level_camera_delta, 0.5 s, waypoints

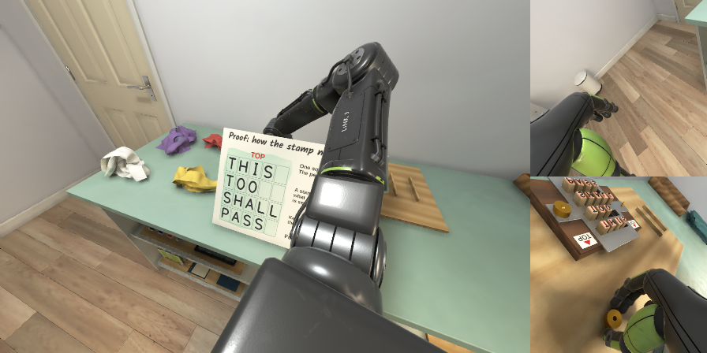R 139 458 550, 0 100 0, 99 0 -10, 28, tips 15 25 125, 24 69 125, 6 68 125, -10 40 66, -21 39 60. L -571 240 -69, 0 100 0, 87 0 -50, 96, tips 15 12 123, 21 -106 124, 4 -106 125, -13 -107 122, -28 -104 102. Base. Head -60 40. Camera 485, 0 65 76, 100 0 0

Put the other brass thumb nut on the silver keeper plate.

R500500500500500500488t499504499i500492500m500496499r500500500l500500500 L500500500 B500500500 E501500
